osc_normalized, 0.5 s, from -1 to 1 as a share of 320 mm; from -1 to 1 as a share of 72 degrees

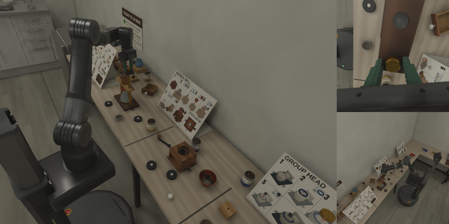R 565 333 316, 0 0 -100, 99 12 0, 36. Base. Camera -97 -709 982, 55 54 -64, 74 -67 7

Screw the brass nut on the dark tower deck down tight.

[0.000, 0.000, 0.000, -0.001, 0.003, 0.784, 0.34, 0.000, 0.000, 0.000]
